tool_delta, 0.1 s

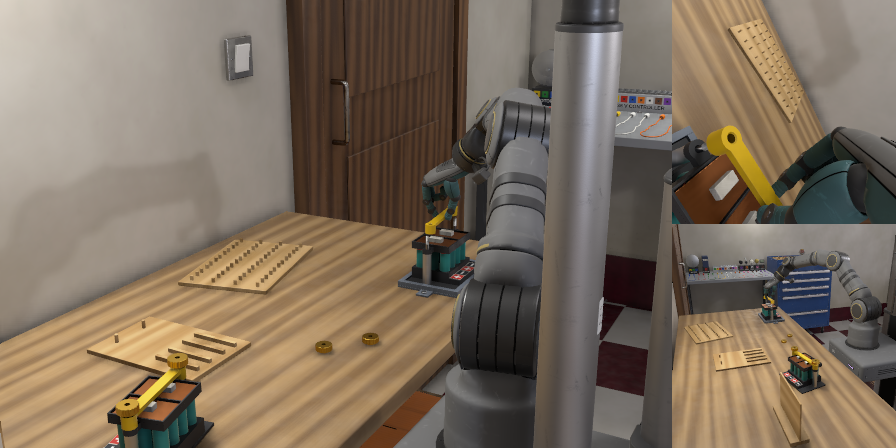R 180 450 1461, 10 97 24, -90 -2 44, 3, tips 13 29 105, 14 51 105, 5 38 53. Base. Camera 573, -1 30 95, 100 3 0

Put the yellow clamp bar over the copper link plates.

R501502502503499509497t501508497i501492497m500500500 B500500500
